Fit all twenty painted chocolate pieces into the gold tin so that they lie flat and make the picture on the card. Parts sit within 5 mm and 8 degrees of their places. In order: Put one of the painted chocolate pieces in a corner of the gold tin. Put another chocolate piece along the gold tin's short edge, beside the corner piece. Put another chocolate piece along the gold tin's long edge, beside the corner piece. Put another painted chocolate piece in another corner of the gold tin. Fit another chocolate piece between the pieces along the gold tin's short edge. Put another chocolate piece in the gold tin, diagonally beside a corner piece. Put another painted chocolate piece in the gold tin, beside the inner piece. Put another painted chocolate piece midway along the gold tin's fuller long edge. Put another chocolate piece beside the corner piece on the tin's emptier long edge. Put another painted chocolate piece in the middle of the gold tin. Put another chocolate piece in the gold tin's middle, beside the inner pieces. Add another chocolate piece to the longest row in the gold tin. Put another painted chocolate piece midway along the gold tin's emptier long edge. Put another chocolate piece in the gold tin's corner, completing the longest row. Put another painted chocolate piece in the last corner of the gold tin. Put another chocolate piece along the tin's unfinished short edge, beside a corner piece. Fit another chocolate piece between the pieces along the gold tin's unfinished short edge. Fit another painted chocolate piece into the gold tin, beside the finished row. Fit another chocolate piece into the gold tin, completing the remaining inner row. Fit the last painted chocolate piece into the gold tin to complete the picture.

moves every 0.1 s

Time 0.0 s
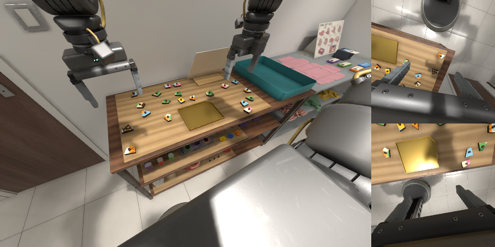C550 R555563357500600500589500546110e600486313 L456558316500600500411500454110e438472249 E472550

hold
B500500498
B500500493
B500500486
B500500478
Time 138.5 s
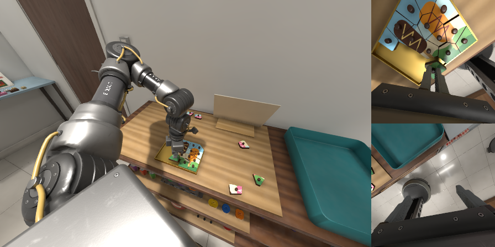C539 R644567225500600500576500435110e620491167 L490629337489599498518500402010e451530361 E541539

L500502499
L500501500
L500501500500500500500
L500500500
hold
L500502500
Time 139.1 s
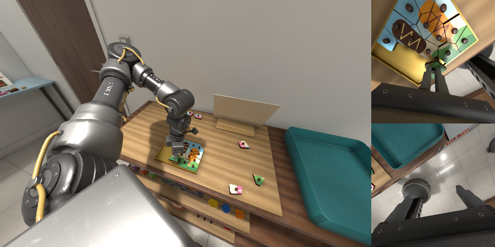C539 R644567225500600500576500435110e620491167 L490630337488599498517500402010e451530361 E541539

L500507500e503502501
L500511500
L500512500
L500511499500501499500
L501509498
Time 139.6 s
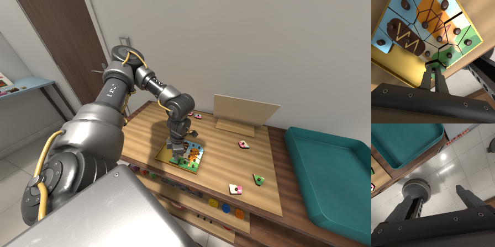C539 R644567225500600500576500435110e620491167 L490634337488599498517500401010e453533362 E541539

L501506497e502510502
L501503498e500511502
Le498509501
hold
L499500500
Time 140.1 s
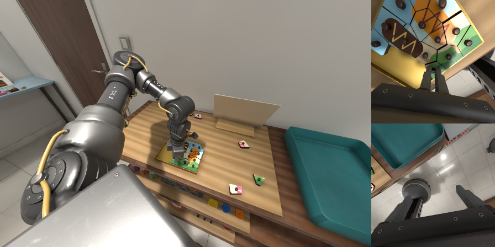C539 R644567225500600500576500435110e620490167 L491636337489599498517500401010e453537363 E541539

hold
L500500500
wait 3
L501500500
hold
hold
L500500500
hold
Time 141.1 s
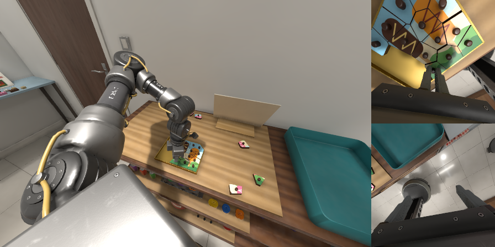C539 R644567225500600500576500435110e620490167 L491636337489599498517500401010e453537363 E541539

L500500500500500500514
hold
hold
hold
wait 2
L500491500501497500500
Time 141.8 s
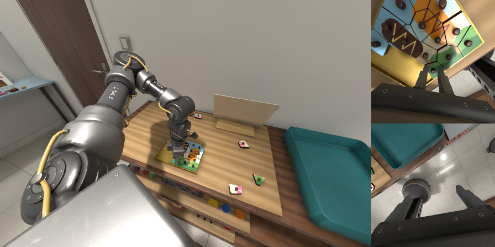C539 R644567225500600500576500435110e620490167 L491636337489599498517500401024e453537363 E541539

L500484502501493499500
L502483511501491498500
L503488522500491498500
L505492536500491498500
L507496546500491498500
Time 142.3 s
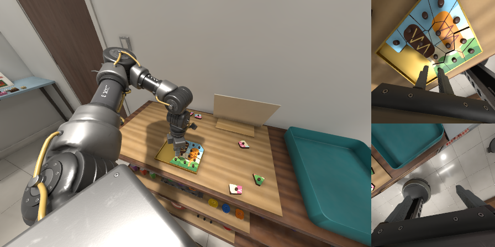C539 R644567225500600500576500435110e620490167 L492629345492600497530500405024e446534362 E541539

L507498550501490498500
L508500551501490498500e496501500
L507500550502491498500e501499500
L508500551502491498500
L507501551502491498500
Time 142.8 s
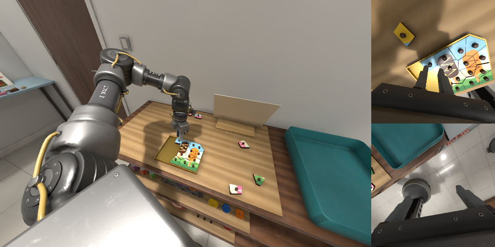C539 R644567225500600500576500435110e620490167 L496629369496600497545500411024e444535362 E541539

L508502550502490498500
L507502545502490498500
L506503538502491498500
L504503529502492498500
L503503521502493498500
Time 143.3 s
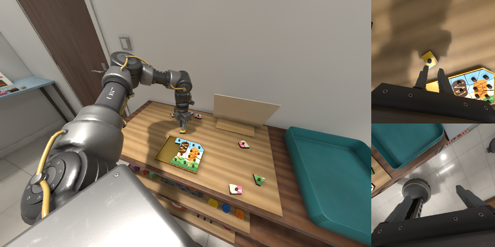C539 R644567225500600500576500435110e620490167 L499630390499600499559500419024e450537363 E541539

L502503511
L501504504501498500500
hold
hold
hold
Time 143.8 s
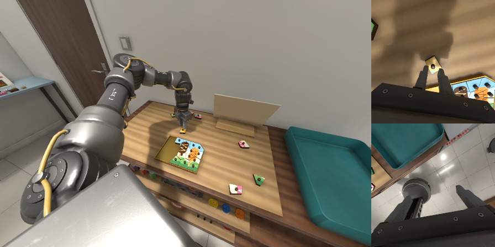C539 R644567225500600500576500435110e620490167 L499631393500600500562500422024e451539363 E541539

hold
L500500500
L500501500
L501508500
L501515500e501515503
L500516501e500516503
L499512501e500511502
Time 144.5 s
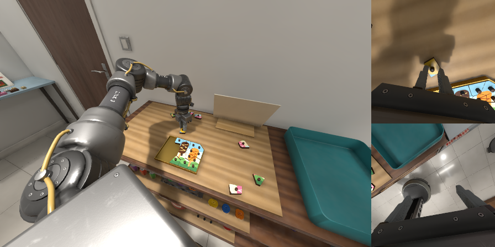C539 R644567225500600500576500435110e620491167 L500636393500600500562500422024e451543364 E541539

L500506500e498502500
hold
hold
L500499500500500500484
hold
